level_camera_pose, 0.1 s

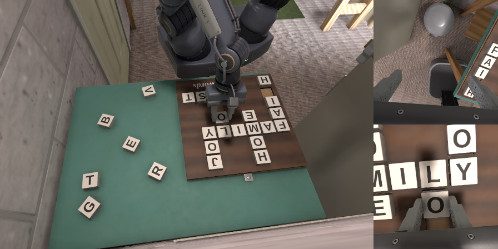R 122 575 348, 3 98 -20, -99 0 -12, 41. L 511 371 424, 0 100 0, -92 0 -38, 110. Base. Camera 615, 1 88 48, 100 -1 0
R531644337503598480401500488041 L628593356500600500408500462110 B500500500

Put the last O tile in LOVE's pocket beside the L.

R531645337503598480401500488033
